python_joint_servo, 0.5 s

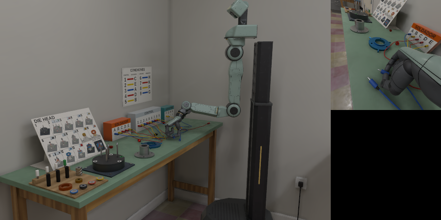R joints -5 -7 106 28 -70 -15, 488 163 15, -14 31 -94, 92 39 0, 0, tips 22 41 128, 25 67 130, 8 53 78, -13 50 70. Torso joints 758. Base. Camera 202 2208 586, 16 -97 -18, -99 -16 0
arm.servo_j([-0.080, -0.114, 1.857, 0.496, -1.216, -0.255])
arm.gripper.move(0.000)
arm.move_thumb(0.022, 0.041, 0.128)
arm.move_index(0.025, 0.067, 0.130)
arm.move_middle(0.008, 0.053, 0.078)
arm.move_ring(-0.013, 0.050, 0.070)
torso.move(0.758)
base.move(0.000, 0.000, 0.000)

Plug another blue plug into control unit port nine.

arm.servo_j([-0.039, -0.172, 2.223, 0.339, -1.446, 0.083])
arm.move_thumb(0.023, 0.048, 0.125)
arm.move_index(0.026, 0.059, 0.126)
arm.move_middle(0.008, 0.053, 0.077)
arm.move_ring(-0.013, 0.051, 0.067)
